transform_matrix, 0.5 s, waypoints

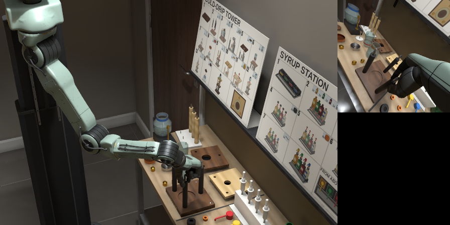R 429 463 168, 0 0 -100, -42 91 0, 7, tips 19 37 149, 22 72 150, 8 54 84, -14 51 75. Base. Camera 1899 -165 1520, -79 30 -54, 36 93 -1
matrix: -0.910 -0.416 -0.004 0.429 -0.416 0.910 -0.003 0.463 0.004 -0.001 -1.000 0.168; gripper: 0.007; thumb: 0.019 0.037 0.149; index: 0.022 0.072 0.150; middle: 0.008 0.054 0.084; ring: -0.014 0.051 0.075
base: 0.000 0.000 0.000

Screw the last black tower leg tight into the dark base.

matrix: -0.910 -0.416 -0.004 0.428 -0.416 0.910 -0.004 0.462 0.005 -0.002 -1.000 0.168; gripper: 0.005; thumb: 0.003 0.040 0.149; index: 0.037 0.070 0.150; ring: -0.014 0.051 0.074
base: 0.000 0.000 0.001
